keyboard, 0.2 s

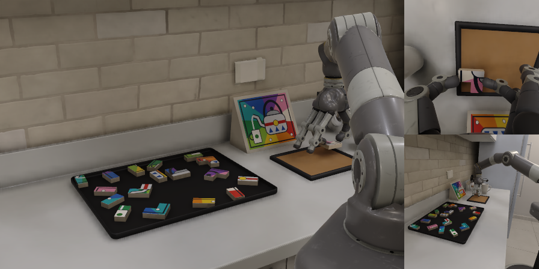R 396 516 1396, 1 100 -8, -88 -3 -48, 45, tips 0 -37 159, 30 109 169, 0 32 160, -30 109 169. Base. Camera 562, 0 33 94, 100 1 0

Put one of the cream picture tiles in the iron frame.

> f2 s1 l1 x15
